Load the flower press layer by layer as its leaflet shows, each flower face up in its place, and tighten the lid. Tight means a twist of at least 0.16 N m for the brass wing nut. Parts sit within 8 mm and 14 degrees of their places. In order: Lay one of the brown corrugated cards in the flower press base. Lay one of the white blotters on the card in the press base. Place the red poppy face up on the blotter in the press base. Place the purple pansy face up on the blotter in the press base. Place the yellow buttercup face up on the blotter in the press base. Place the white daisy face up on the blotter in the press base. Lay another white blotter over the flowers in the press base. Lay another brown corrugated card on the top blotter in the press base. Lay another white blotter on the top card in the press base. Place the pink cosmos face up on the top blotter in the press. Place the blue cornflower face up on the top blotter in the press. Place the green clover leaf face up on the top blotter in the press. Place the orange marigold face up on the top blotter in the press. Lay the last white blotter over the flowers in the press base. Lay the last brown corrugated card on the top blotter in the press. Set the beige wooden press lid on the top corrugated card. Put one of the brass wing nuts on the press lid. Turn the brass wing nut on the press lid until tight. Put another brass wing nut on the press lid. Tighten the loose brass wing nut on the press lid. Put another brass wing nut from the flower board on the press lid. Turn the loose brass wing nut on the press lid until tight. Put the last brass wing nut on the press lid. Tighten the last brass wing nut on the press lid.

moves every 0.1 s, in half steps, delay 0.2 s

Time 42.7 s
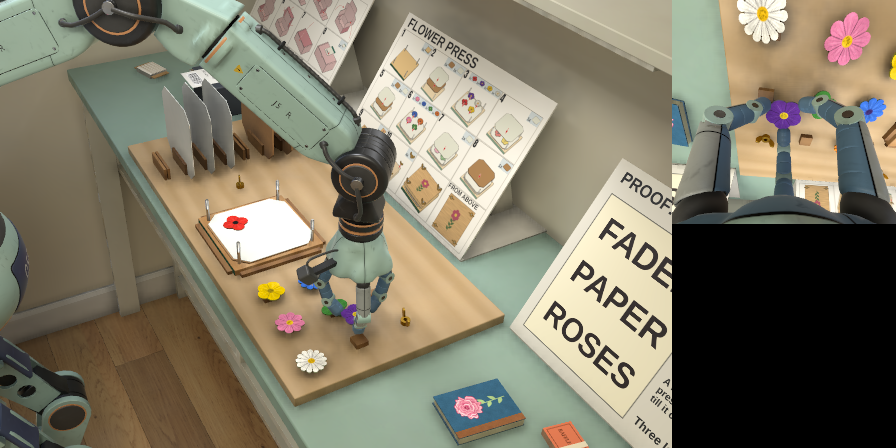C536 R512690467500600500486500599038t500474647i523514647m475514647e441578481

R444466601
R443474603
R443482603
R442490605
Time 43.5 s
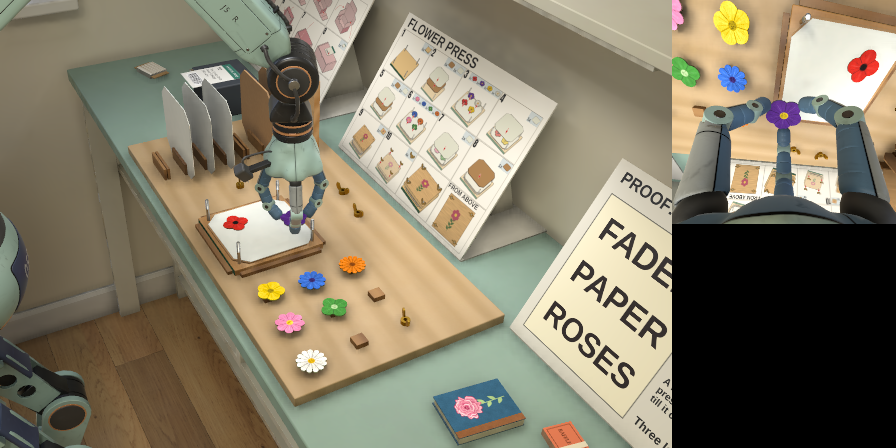C536 R487681513501600500486501599038t500474647i523514647m475514647e425558504

R459524573
R475528548
R487524525
R495512509
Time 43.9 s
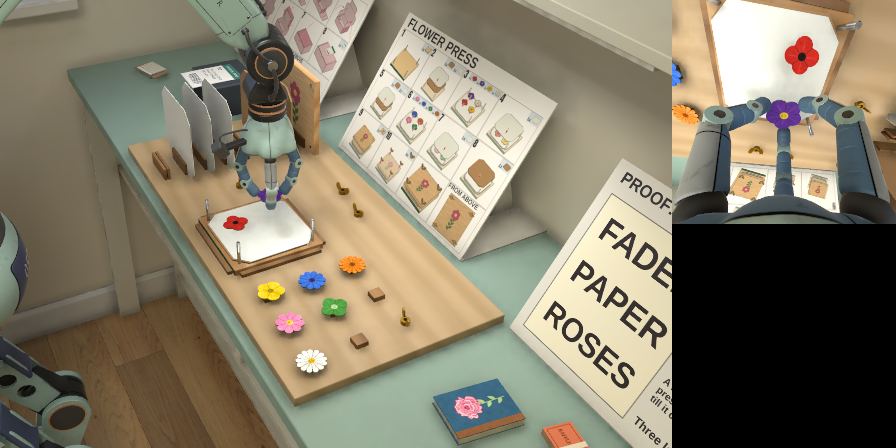C536 R478685529500600500486500599038t500474647i523514647m475514647e423558511

R499502502500500500500
hold
hold
hold
hold
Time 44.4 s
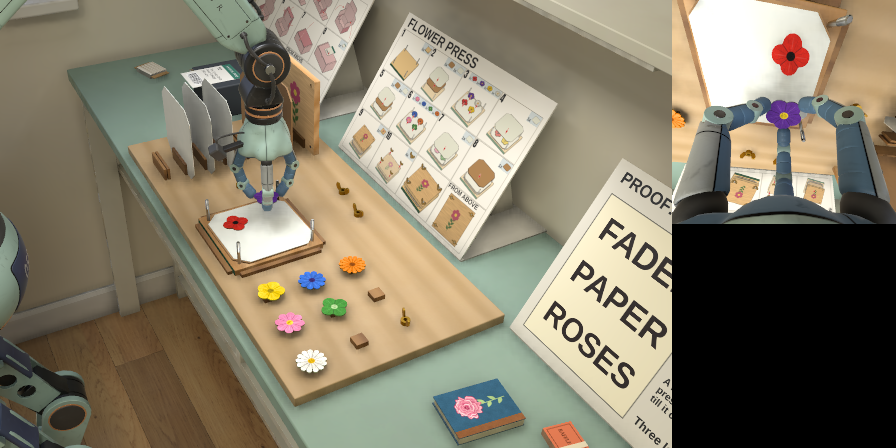C536 R478687530500600500486500599038t500474647i523514647m475514647e424559512

hold
R503510499t500503499i498497499m504499499
R503518499
R503526499
R503528499500498500500
R502520501
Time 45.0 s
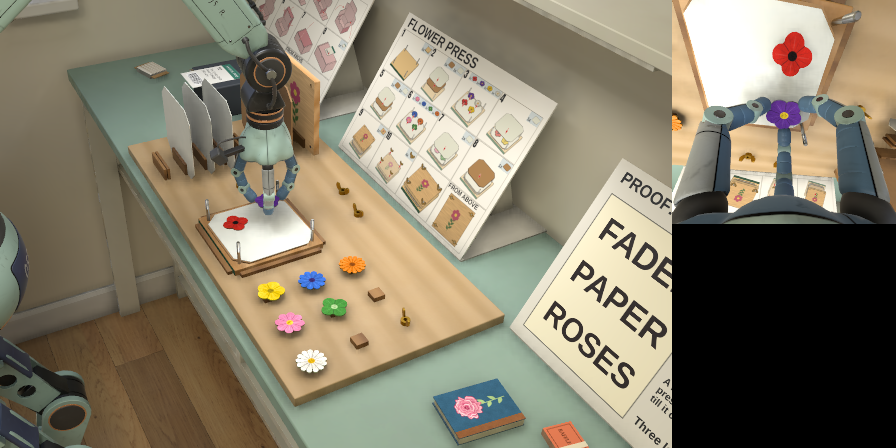C536 R478690530500600500486500599038t500474647i524513647m475515647e426561513

R500512500t500502499i497499499m502498499
Rt500501500i499500500m501499500
Rt500499500i501500500m499501500
Rt500497500i503501500m497502500
